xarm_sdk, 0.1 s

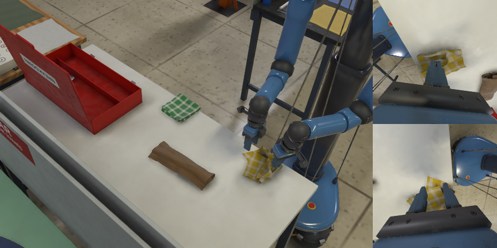R 459 -109 67, 0 0 -100, -100 0 0, 41. L 473 27 71, 0 -19 -98, 91 -41 8, 3. Base. Camera 1457 400 1305, -52 -46 -72, -68 74 3
right.set_servo_cartesian([459.1, -109.2, 67.2, -179.8, -0.2, -89.9])
right.set_gripper_position(368)
left.set_servo_cartesian([473.5, 27.4, 70.6, 175.3, 10.1, 64.7])
left.set_gripper_position(24)
base.move(0.0, 0.0, 0.0)

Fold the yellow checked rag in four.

right.set_servo_cartesian([460.3, -103.3, 66.9, -179.9, 0.0, -89.9])
left.set_servo_cartesian([471.4, 31.9, 70.3, 175.7, 10.7, 66.7])
left.set_gripper_position(49)
base.move(-0.2, 0.0, 0.0)
